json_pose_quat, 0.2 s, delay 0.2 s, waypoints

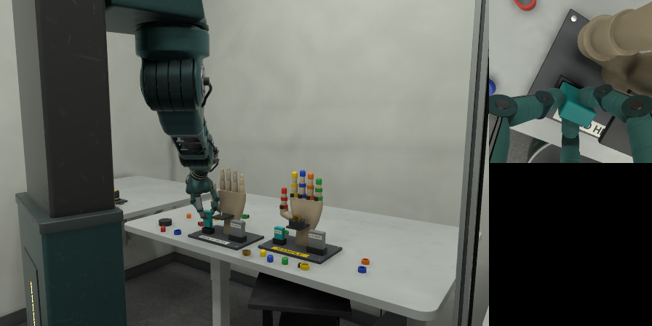R 462 533 83, 26 6 -96, 25 -97 1, 17, tips 0 -16 151, 15 9 151, -15 9 152. Base. Camera -257 -669 459, 59 79 -14, 80 -60 0
{"arm": {"position": [0.462, 0.533, 0.083], "rotation": [0.011, -0.983, -0.127, -0.135], "gripper": 0.017, "thumb": [0.000, -0.016, 0.151], "index": [0.015, 0.009, 0.151], "middle": [-0.015, 0.009, 0.152]}, "base": [0.000, 0.000, 0.000]}

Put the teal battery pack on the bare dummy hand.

{"arm": {"position": [0.462, 0.533, 0.081], "rotation": [0.012, -0.983, -0.127, -0.135], "gripper": 0.003, "thumb": [0.000, -0.008, 0.148], "index": [0.003, 0.003, 0.146], "middle": [-0.001, 0.001, 0.144]}}
